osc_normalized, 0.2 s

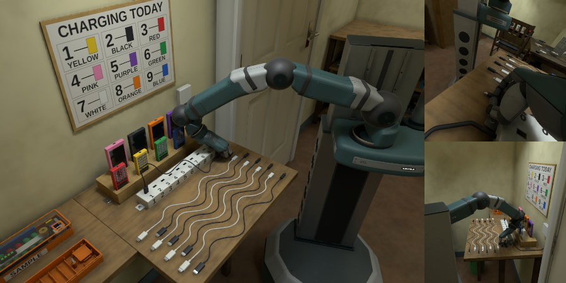R 76 -497 -5, -35 13 -93, 36 93 0, 0, tips 19 35 106, 19 55 107, 6 43 72. Base. Camera 1011 -327 749, -79 -18 -59, -22 98 0

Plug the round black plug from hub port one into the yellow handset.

[0.000, 0.000, 0.000, 0.000, 0.000, 0.000, 0.99, 0.000, 0.006, -0.005, 0.002, -0.012, -0.004, 0.000, 0.001, -0.009, 0.000, 0.000, 0.000]
